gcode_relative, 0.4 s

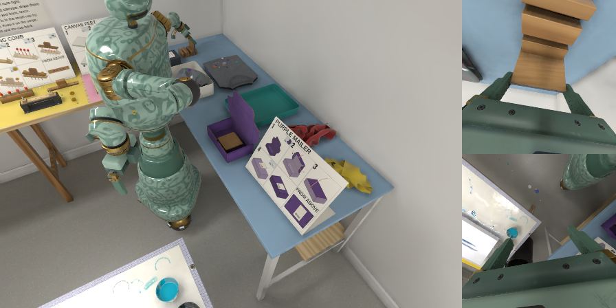R 224 -579 402, 0 0 -100, 0 100 0, 110. L 12 868 101, 44 38 -82, -62 78 3, 100. Base. Camera 595 -1015 1058, -10 65 -76, 99 15 0

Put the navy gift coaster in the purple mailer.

T2 G91 G1 X-0.8 Y-0.1 Z20.5 A0.0 B0.0 C0.0 S97.8
